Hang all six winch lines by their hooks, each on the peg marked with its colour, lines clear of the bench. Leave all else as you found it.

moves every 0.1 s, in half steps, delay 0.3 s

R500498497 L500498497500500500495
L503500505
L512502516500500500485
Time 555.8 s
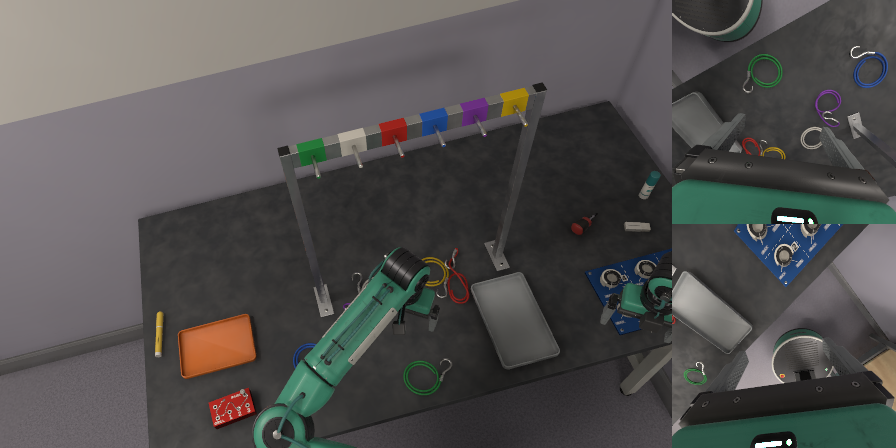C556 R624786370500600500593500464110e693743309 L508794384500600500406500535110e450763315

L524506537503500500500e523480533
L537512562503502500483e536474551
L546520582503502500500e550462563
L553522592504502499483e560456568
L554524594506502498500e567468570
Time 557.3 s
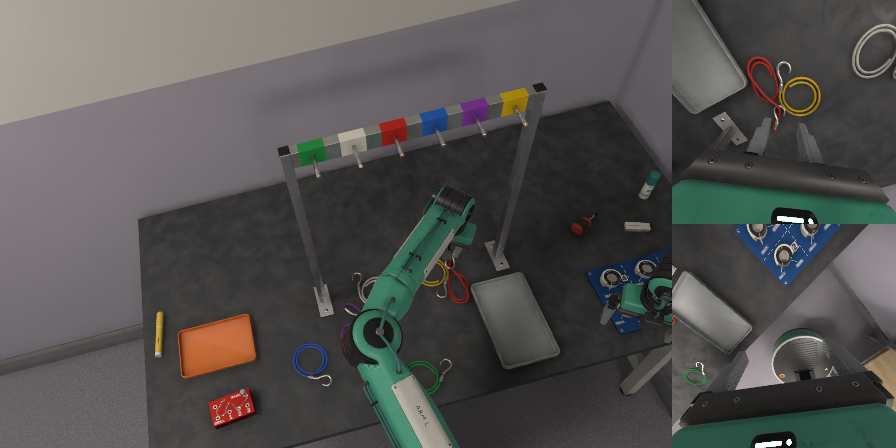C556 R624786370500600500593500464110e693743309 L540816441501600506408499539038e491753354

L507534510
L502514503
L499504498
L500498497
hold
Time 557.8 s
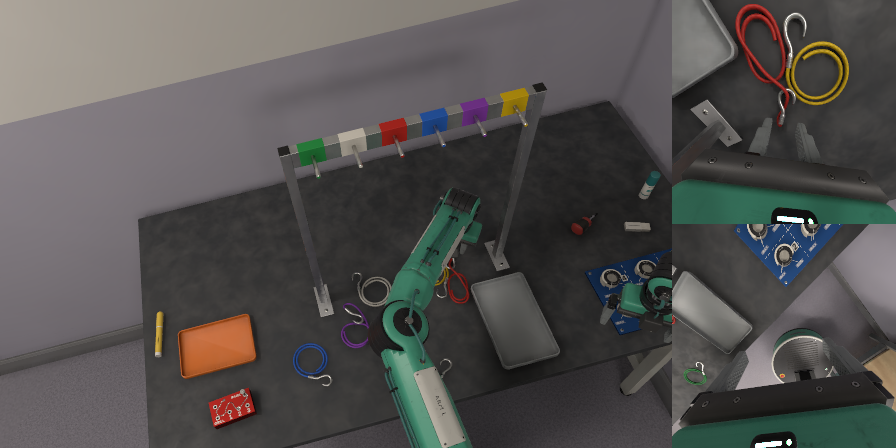C556 R624786370500600499593500464110e693743309 L545831450501600508408498539035e503761361

hold
hold
hold
L501494494
hold
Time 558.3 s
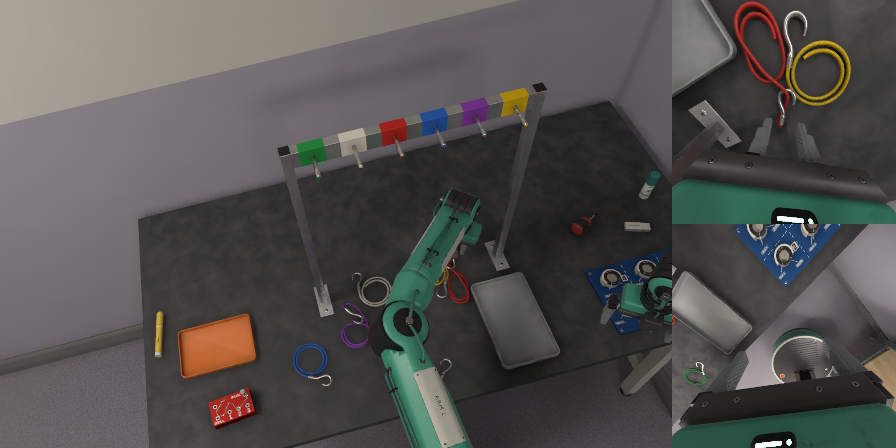C556 R624786370500600499593500464110e693743309 L545831450501600509408498539035e503762361

L499494496
hold
hold
L504510499502502499487
L506522501
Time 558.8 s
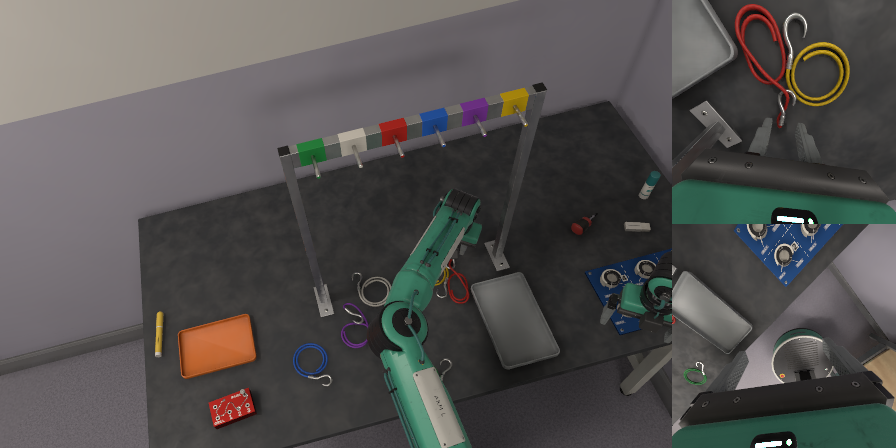C556 R624786370500600499593500464110e693743309 L545830450501600509408498539035e503761361

L504524499500502500500
L503516498
L502508499
L500502497
L500500497
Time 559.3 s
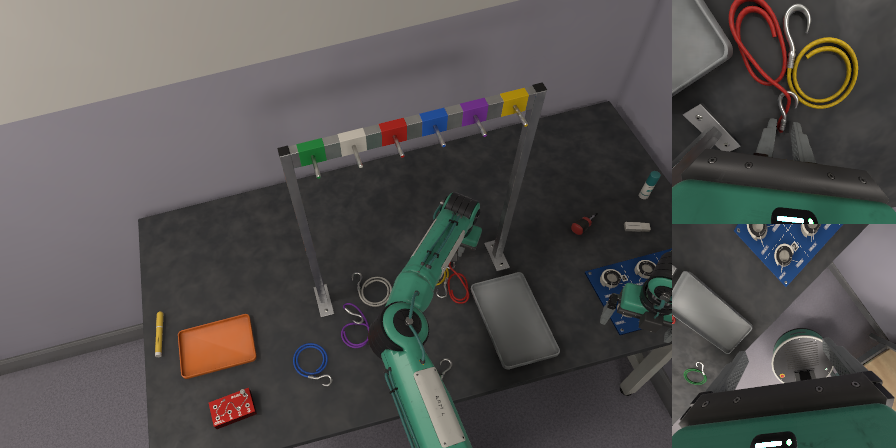C556 R624786370500600499593500464110e693743309 L545835450502600509409498541022e503764362

hold
L500498497500500500478
hold
hold
hold
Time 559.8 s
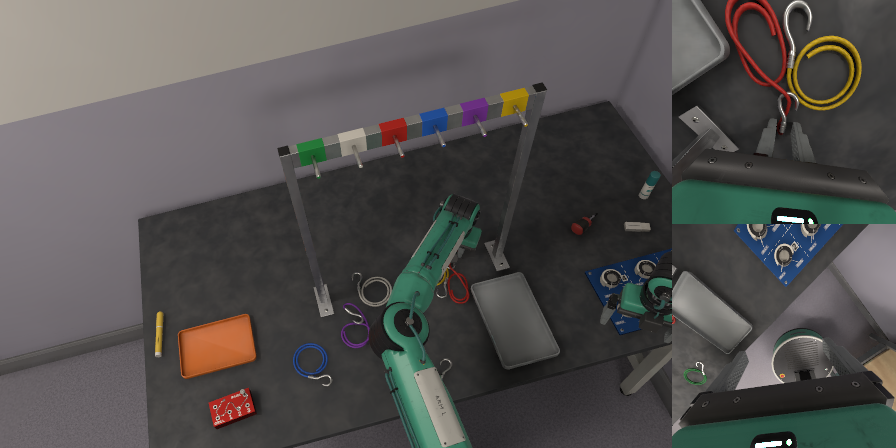C556 R624786370500600499593500464110e693743309 L545836450502600509409498541022e504764362

hold
hold
L502482496
L502466496501502502500
L503444490508512504500e491470491
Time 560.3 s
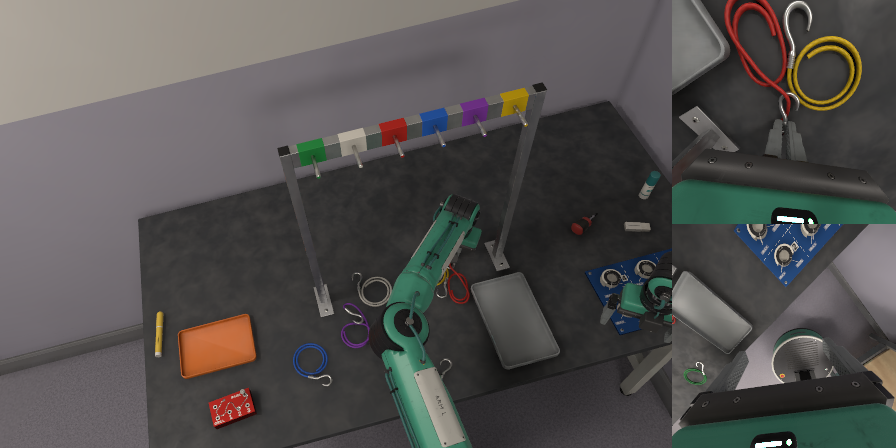C556 R624786370500600499593500464110e693743309 L545836450502600509409498541007e504765362

L504428485515526507500e474458481
L504414478523538511500e460454475
L504408470526546516500e452454468
L503406466526548519500e452458463
L505408462525548521500e457462464
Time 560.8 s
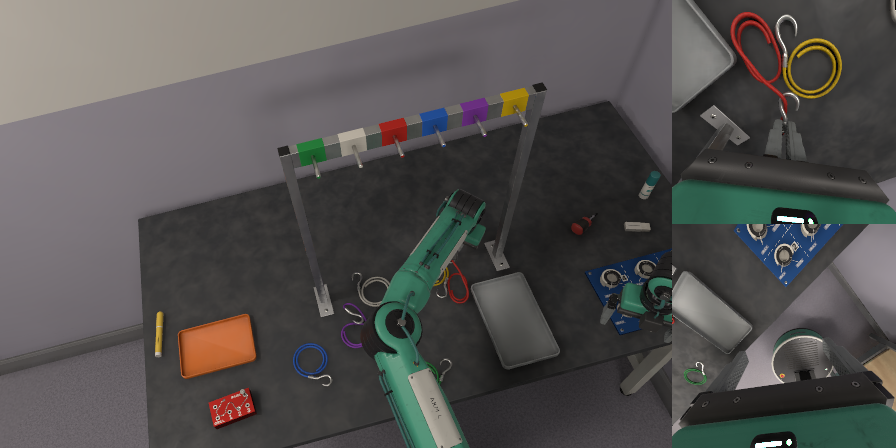C556 R624786370500600499593500464110e693743309 L546824448500599517415491552007e500758359

L504408458525546524500e463462465
L503408456524546527500
L502410454524544530500
L501412453523542533500
L498412452522542534500e470474465
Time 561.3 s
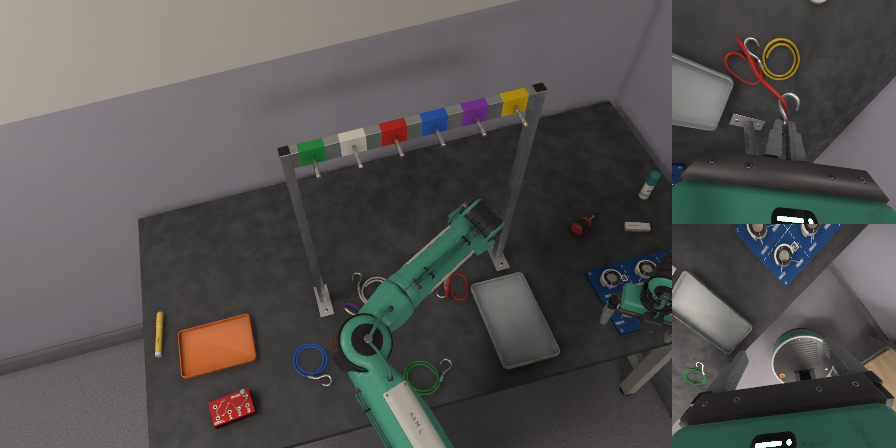C556 R624786370500600499593500464110e693743309 L547799439494591542449461577007e486746349

L496412449523540535500e472474464
L495412447522538538500e475476464
L493410449522536541500e476480466
L491412450520534542500e476488470
L490412448520532542500e475502476
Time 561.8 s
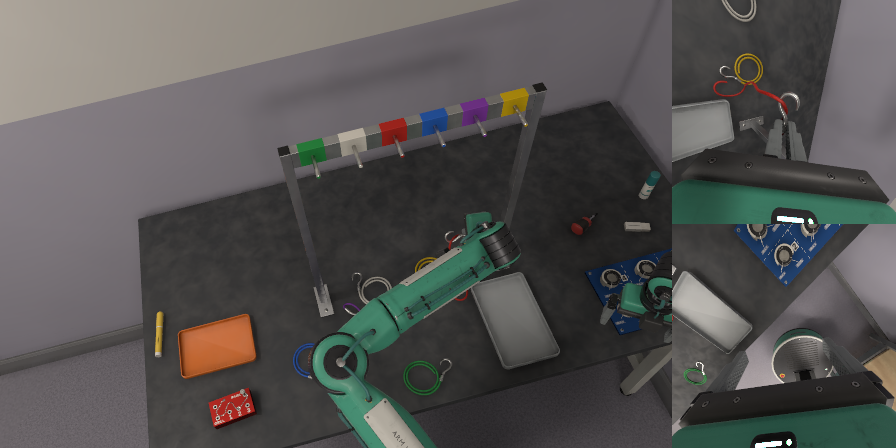C556 R624786370500600499593500464110e693743309 L546776426488576564497435576007e476739338

L487412448520530545500e477504477
L483412448519528548500e479496473
L483410448520526549500e478502476
L479410449520522549500e479510481
L475410451520520552500
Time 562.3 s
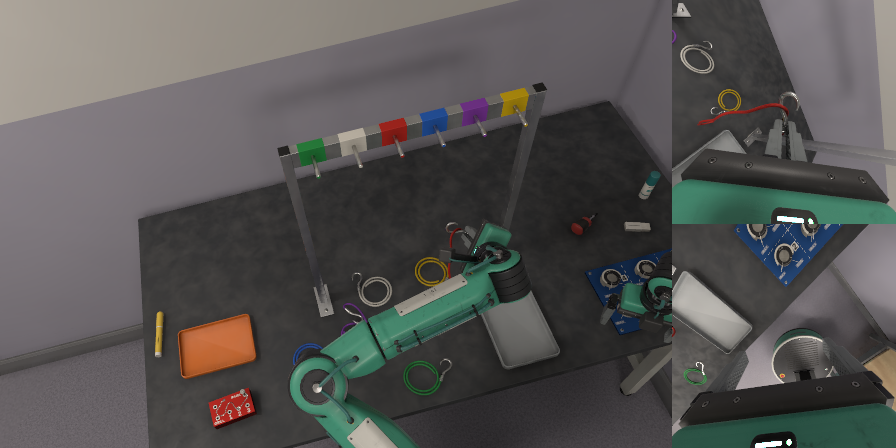C556 R624786370500600499593500464110e693743309 L542753413484556581546432557007e468738329

L472410454518518553500e480512482
L469410456518516553500e481516484
L465410461517512554500e479522488
L461410469517510554500e482522488
L459414477517508552500e484524492
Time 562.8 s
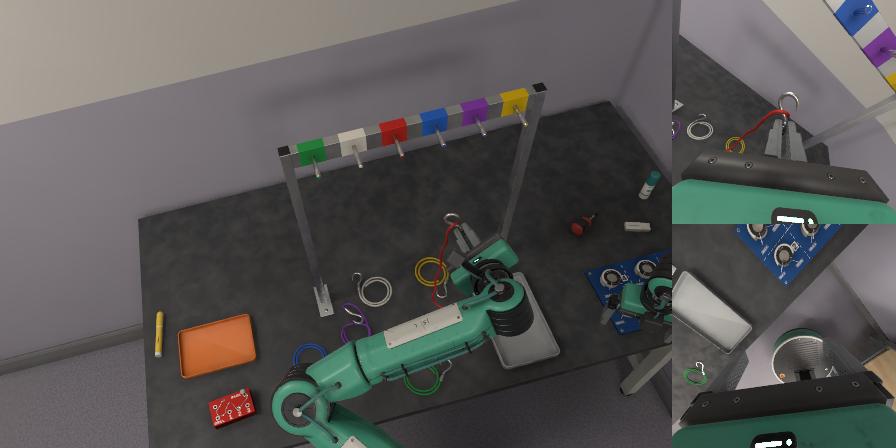C556 R624786370500600499593500464110e693743309 L535729400480532593583455533007e462739323

L464422491515506546500e488518494
L471438504511502536500
L483456510508500521500
L493472510504500509500
L499486506
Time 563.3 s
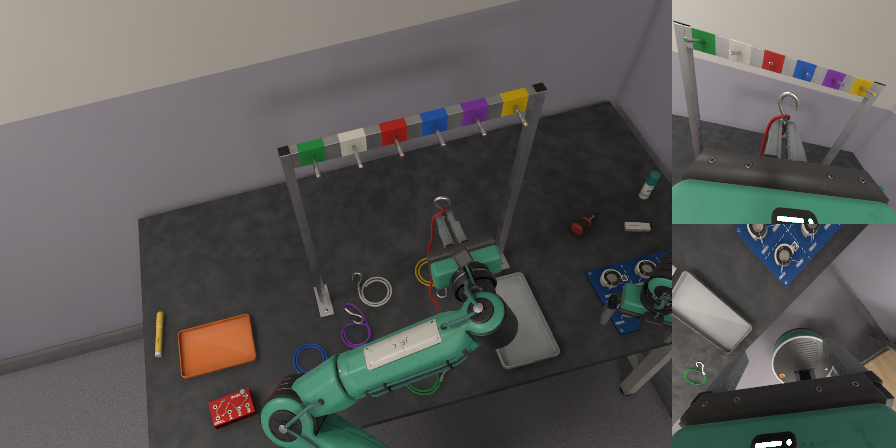C556 R624786370500600499593500464110e693743309 L525707395478509597597494523007e457745320

L502494499
hold
hold
hold
hold
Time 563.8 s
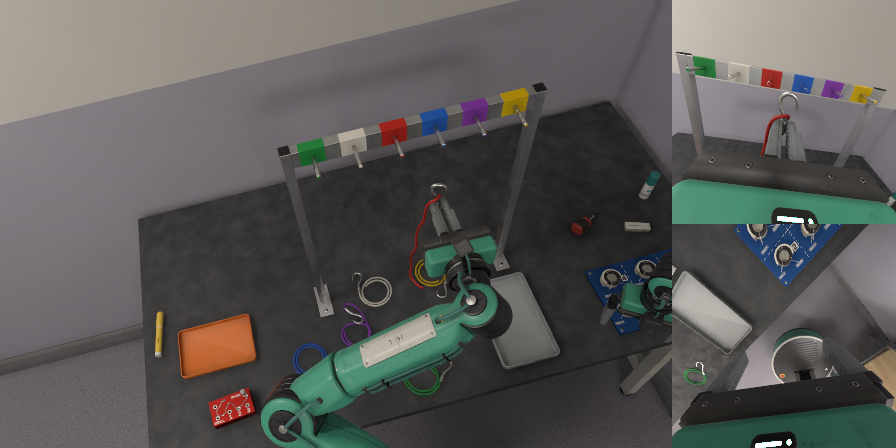C556 R624786370500600499593500464110e693743309 L523702397478505597597500522007e457745319

L503498498
hold
L502498496
hold
hold
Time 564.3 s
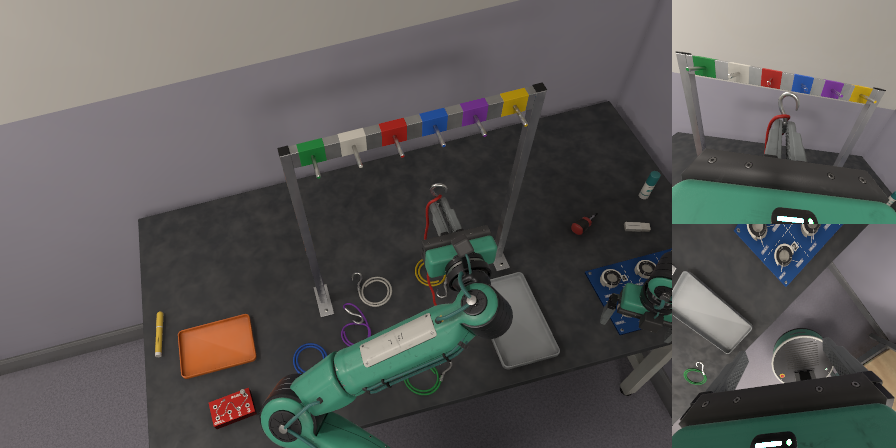C556 R624786370500600499593500464110e693743309 L523703397478505597597500522007e457745319

L502498496
hold
hold
hold
hold
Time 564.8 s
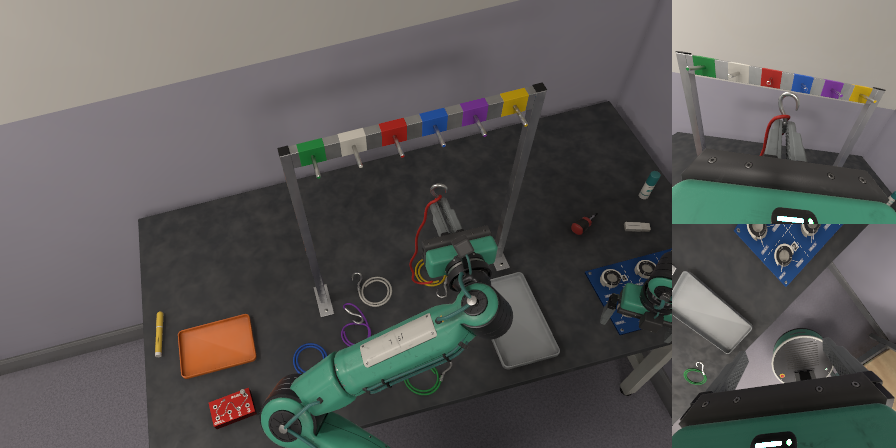C556 R624786370500600499593500464110e693743309 L523703397478505597597500522007e457745319

hold
hold
hold
hold
hold
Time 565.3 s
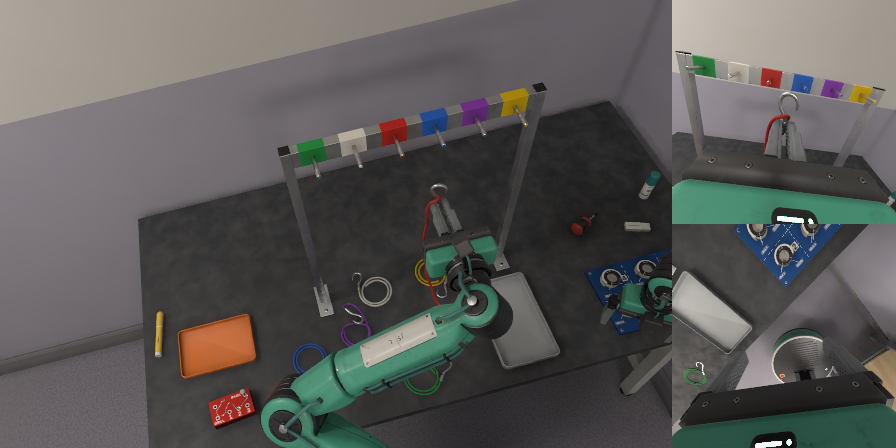C556 R624786370500600499593500464110e693743309 L523703397478505597597500522007e457745319

hold
hold
hold
hold
hold
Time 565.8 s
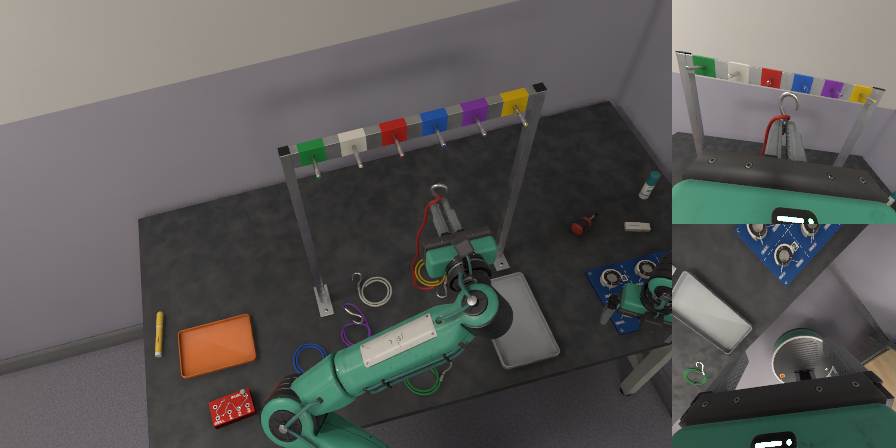C556 R624786370500600499593500464110e693743309 L523703397478505597597500522007e457745319

hold
hold
hold
hold
hold
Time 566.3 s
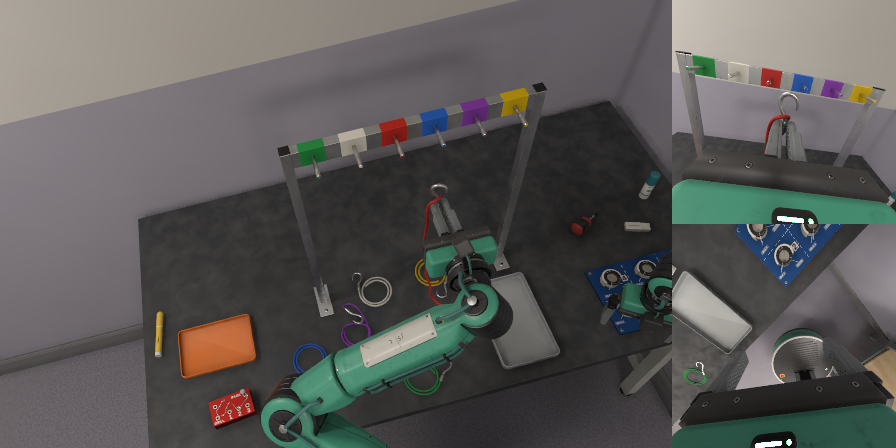C556 R624786370500600499593500464110e693743309 L523703397478505597597500522007e457745319

hold
hold
hold
hold
hold
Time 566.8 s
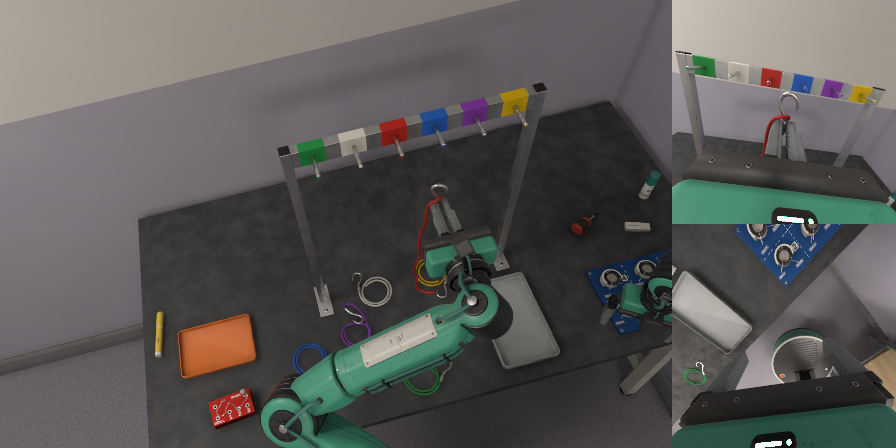C556 R624786370500600499593500464110e693743309 L523703397478505597597500522007e457745319

hold
hold
hold
hold
hold
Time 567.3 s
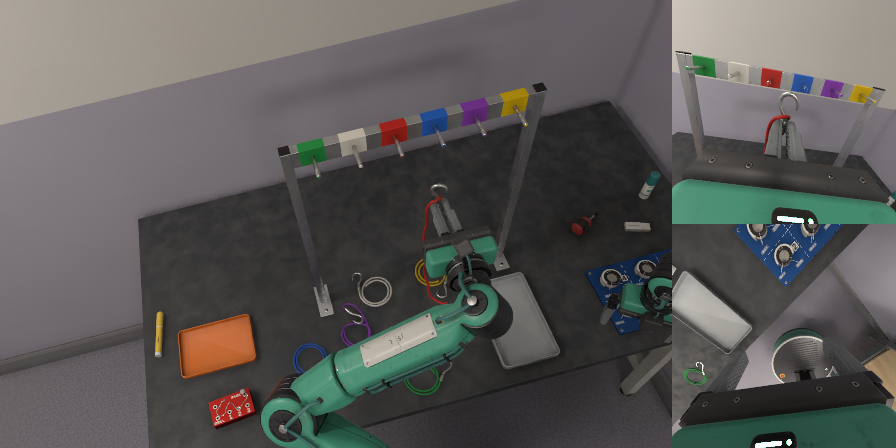C556 R624786370500600499593500464110e693743309 L523703397478505597597500522007e457745319

hold
hold
hold
hold
hold
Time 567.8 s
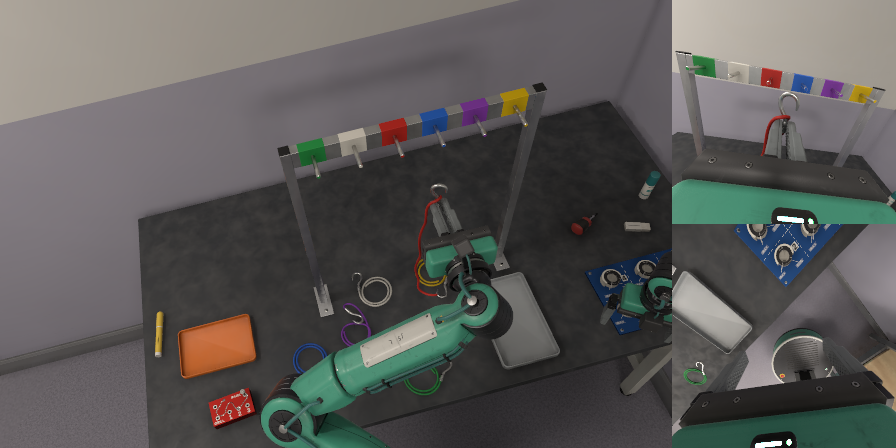C556 R624786370500600499593500464110e693743309 L523703397478505597597500522007e457745319

hold
hold
hold
L500498497
L492496503500496500500
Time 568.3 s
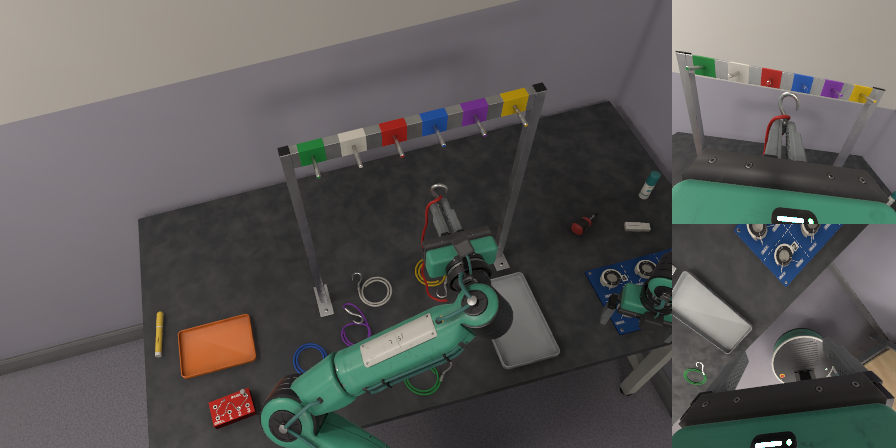C556 R624786370500600499593500464110e693743309 L523703397478505597597500522007e457745319

L482496513500492500500
L468494528500484500500
L457494540503476500500
L456494546503474500500
L461494545501476502500
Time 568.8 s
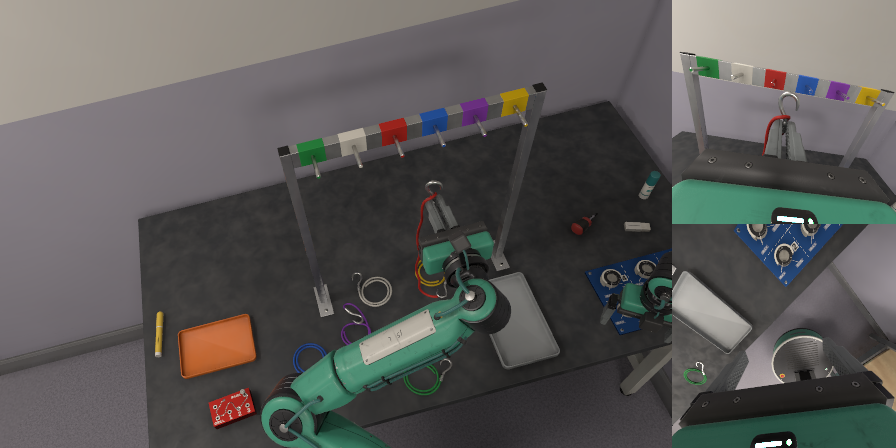C556 R624786370500600499593500464110e693743309 L520702399474506596596500526007e458745320

L474494533501482502500
L487496519500488500500
hold
hold
L502496496
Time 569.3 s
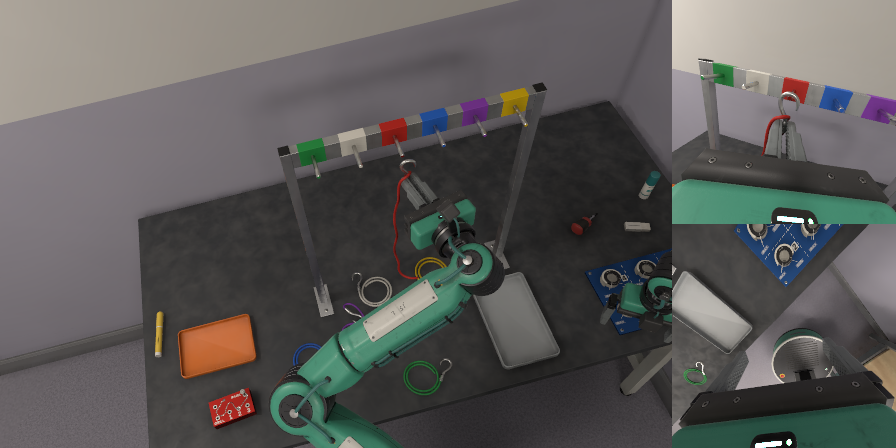C556 R624786370500600499593500464110e693743309 L511702411455505589589500545007e461742324

hold
hold
L500498500
L497496507
L494496516
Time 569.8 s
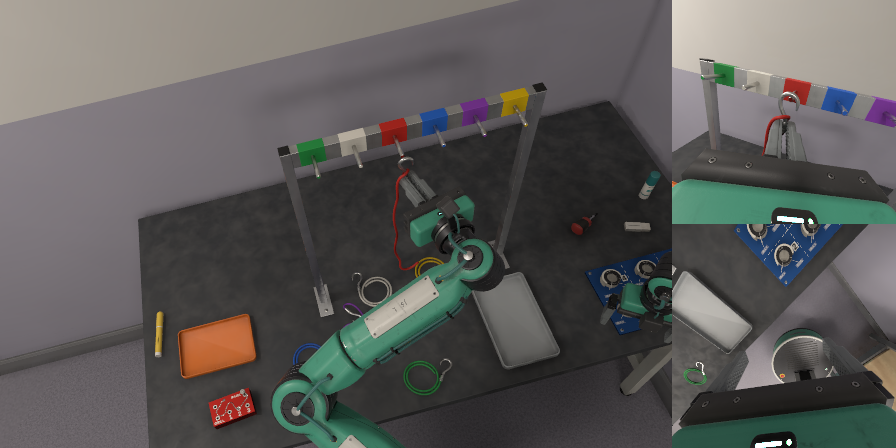C556 R624786370500600499593500464110e693743309 L510702412454505588589500546007e462741324

L494498526
L495498531
L493498532
L492500527
L495502521
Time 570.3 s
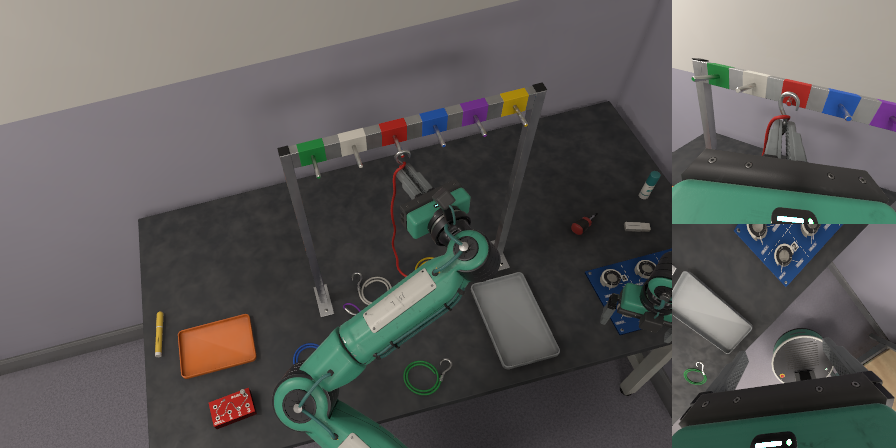C556 R624786370500600499593500464110e693743309 L509702417454505588589500547007e463741325

L497504510
L500504503501500502515
hold
hold
hold
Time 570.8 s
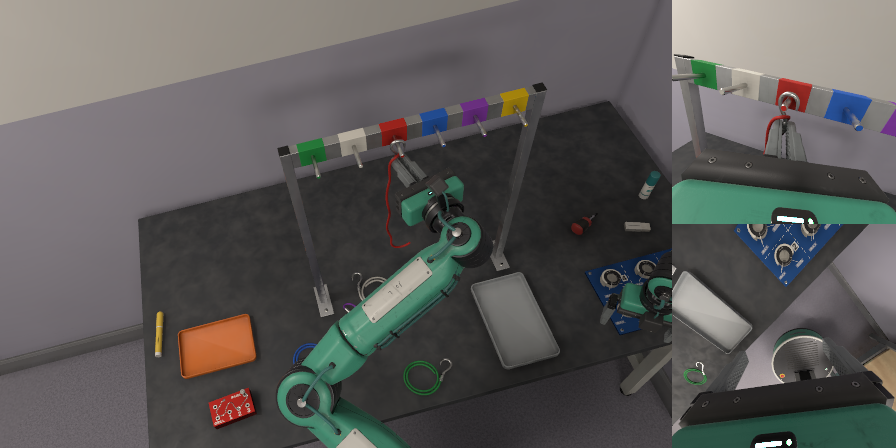C556 R624786370500600499593500464110e693743309 L507703423454505588589500546007e464742327

hold
hold
L502504496
L503510493
L506520488
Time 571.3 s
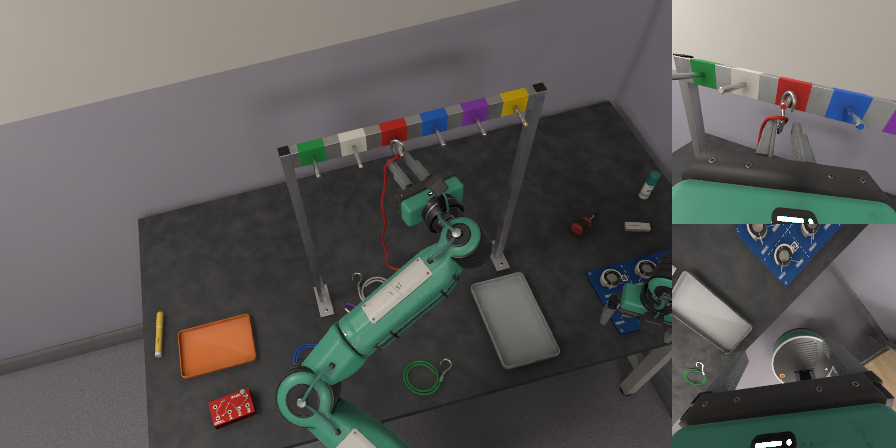C556 R624786370500600499593500464110e693743309 L507703423454505588589500546022e464742327

L509528481
L514530475
L515528470
L517522466e495502493
L517514466
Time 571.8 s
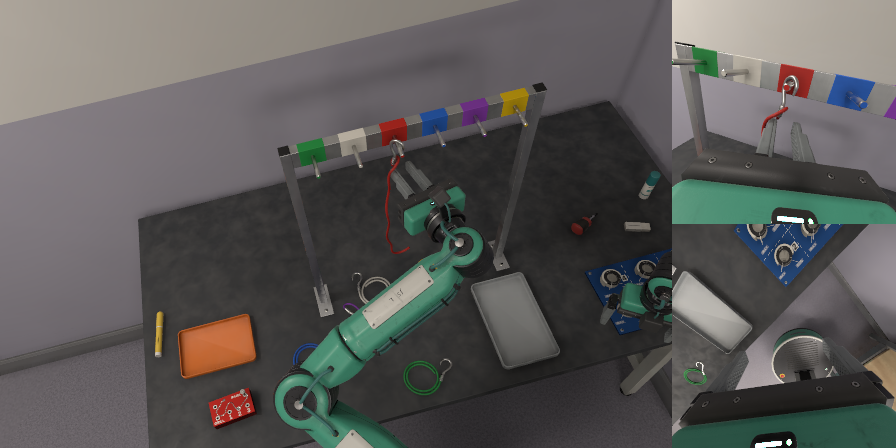C556 R624786370500600499593500464110e693743309 L508709421454505588589500546022e462744326

L515506472
L509502481
hold
L502498496
hold
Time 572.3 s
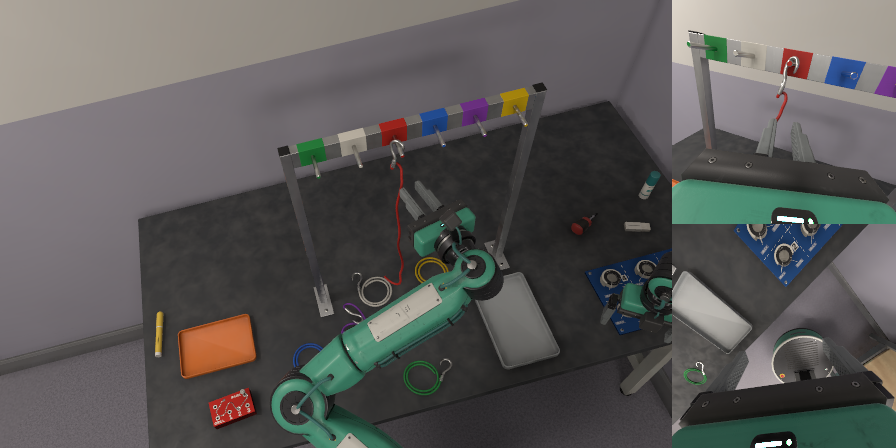C556 R624786370500600499593500464110e693743309 L512714414454505589589500546022e461746325

L502498496
hold
hold
hold
hold
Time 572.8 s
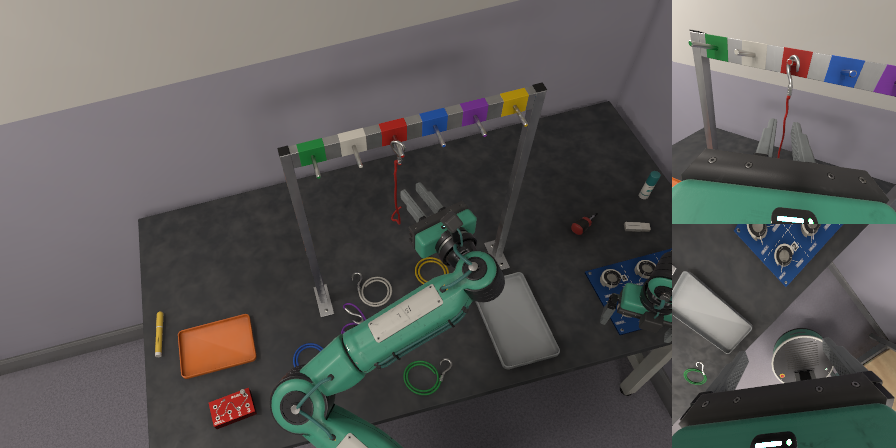C556 R624786370500600499593500464110e693743309 L512714413454505588589500546022e461746325

hold
hold
hold
hold
hold
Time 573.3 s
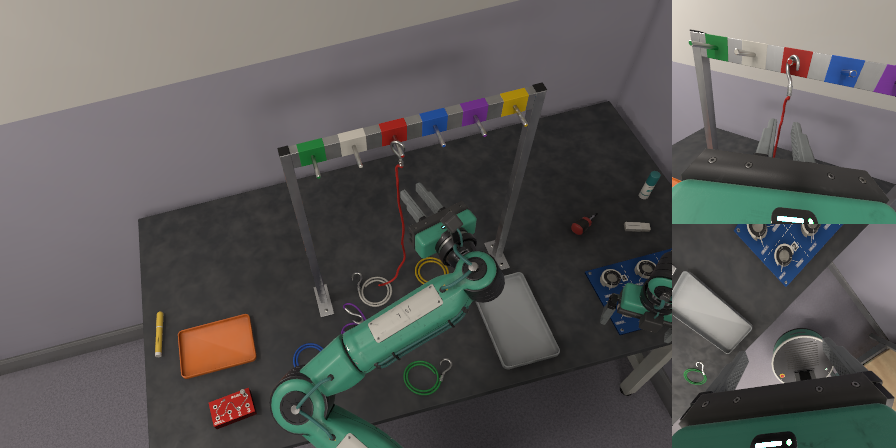C556 R624786370500600499593500464110e693743309 L512714413454505588589500546022e461746325

hold
hold
hold
hold
hold
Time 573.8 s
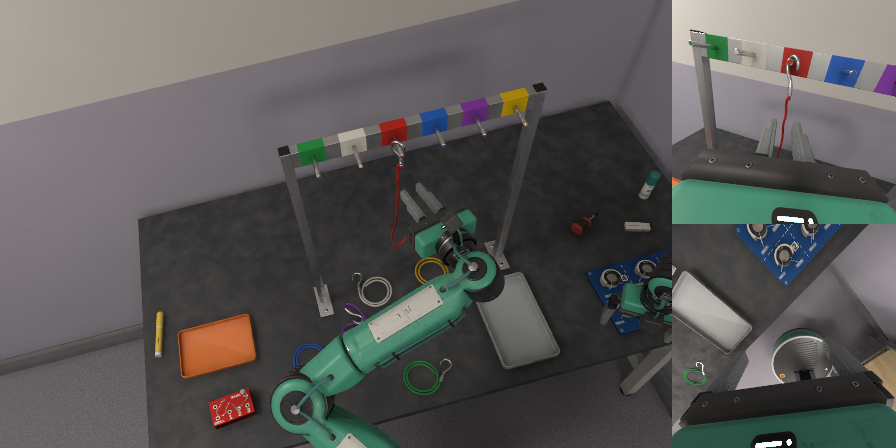C556 R624786370500600499593500464110e693743309 L512714413454505588589500546022e461746325

hold
hold
hold
hold
hold
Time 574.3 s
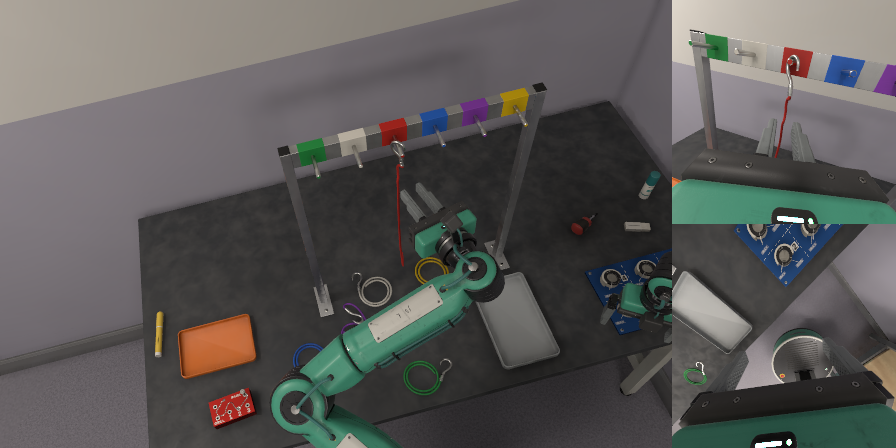C556 R624786370500600499593500464110e693743309 L512714413454505588589500546022e461746325

hold
hold
hold
hold
hold
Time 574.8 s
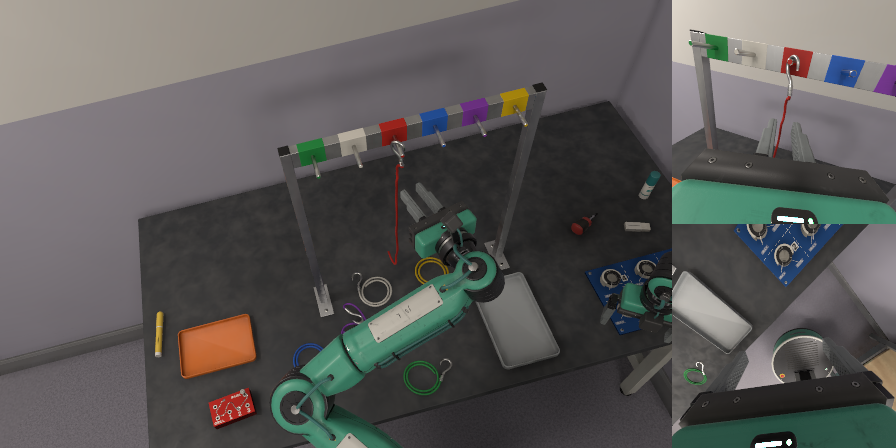C556 R624786370500600499593500464110e693743309 L512714413454505588589500546022e461746325

hold
hold
hold
hold
hold
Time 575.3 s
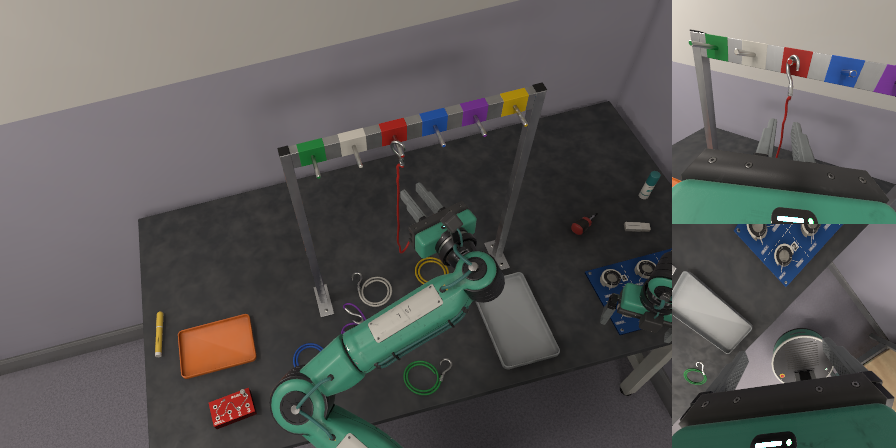C556 R624786370500600499593500464110e693743309 L512714413454505588589500546022e461746325

hold
hold
hold
hold
hold
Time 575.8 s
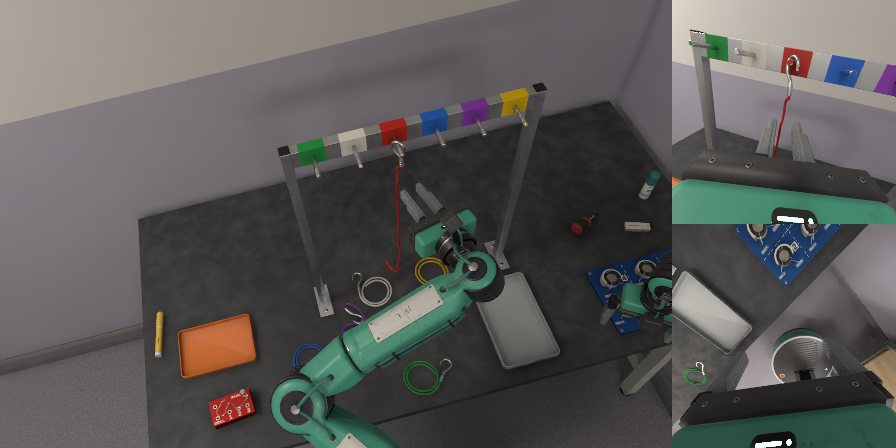C556 R624786370500600499593500464110e693743309 L512714413454505588589500546022e461746325

hold
hold
hold
hold
hold
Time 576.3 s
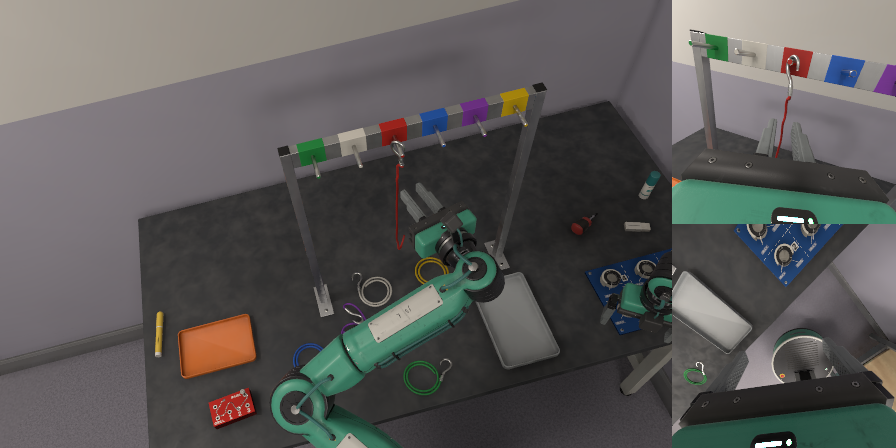C556 R624786370500600499593500464110e693743309 L512714413454505588589500546022e461746325

L504496482
L510498466500500497500
L517508444499500488500
L521526433499498478503
L522550445498494462500
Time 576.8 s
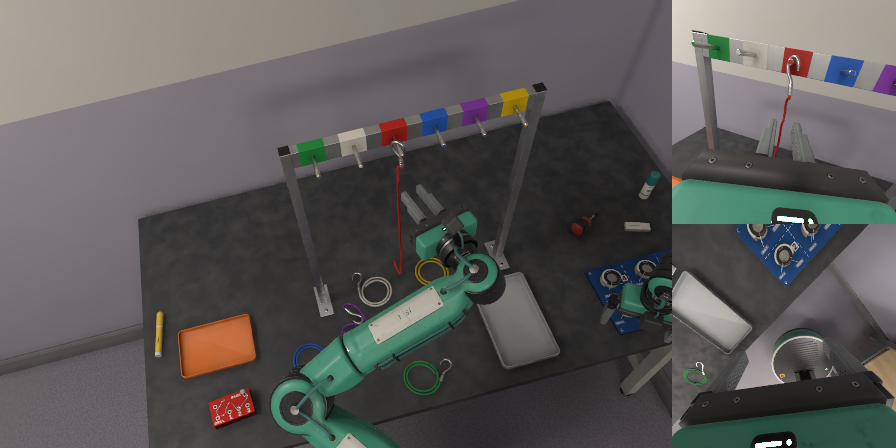C556 R624786370500600499593500464110e693743309 L513714411454505588589500546022e460746325

L523572467496492449503
L520582483494490443500e505508511
L517586490494488443500e504510509
L517584496494484443500e504512512
L517584500493482446504
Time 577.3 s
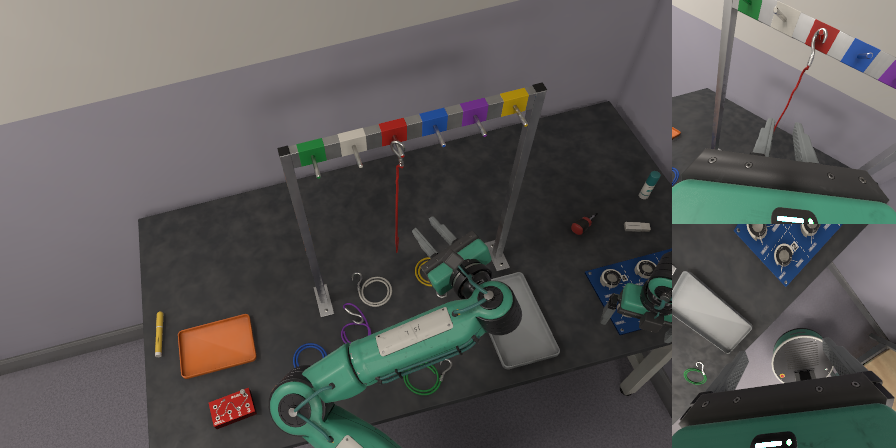C556 R624786370500600499593500464110e693743309 L518727399454521586582473550027e460748325

L515586504492480447500
L515586507492478447500
L514582510492474447500
L515582511491472450505
L516582513490470451500e506512513
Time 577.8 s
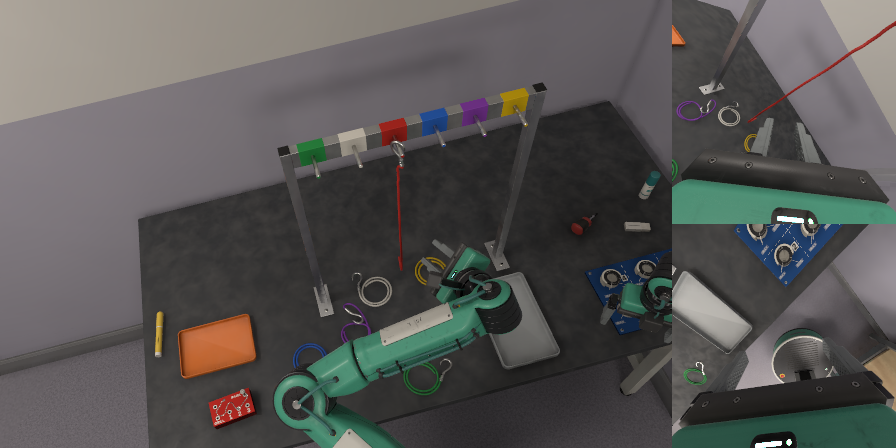C556 R624786370500600499593500464110e693743309 L522750400459549577551442564031e461752328

L515582514491468453500e505514511
L513578515490466455500e510514515
L514580517489464456504e508516514
L514578520487462458500
L514578520485460459500
